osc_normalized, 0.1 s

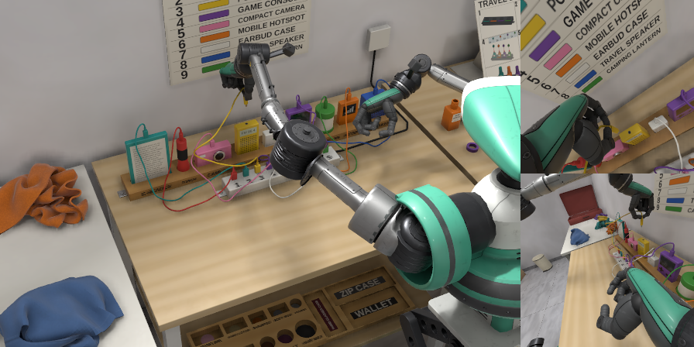R 503 29 170, -65 38 -66, 55 84 -6, 10, tips 18 29 107, 18 65 108, 7 44 74, -10 41 66, -21 39 59. L 747 281 211, -1 -1 -100, -100 0 1, 0, tips 17 -37 106, 20 -53 109, 6 -45 63, -10 -43 56, -22 -42 51. Base. Camera -656 872 1324, 67 -31 -67, -41 -91 1

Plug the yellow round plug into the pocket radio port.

[0.003, 0.012, 0.004, 0.004, -0.036, 0.028, 0.78, 0.000, 0.000, 0.000, 0.000, 0.000, 0.000, 0.000, 0.000, 0.000, 0.000, 0.000, 0.000, 0.000, 0.000, 0.000, 0.004, 0.003, -0.020, 0.000, 0.000, 0.000, 1.00, -0.002, 0.004, 0.006, -0.002, -0.009, 0.007, 0.000, 0.000, 0.000, 0.000, 0.000, 0.000, 0.000, 0.000, 0.000, 0.000, 0.000, 0.000]
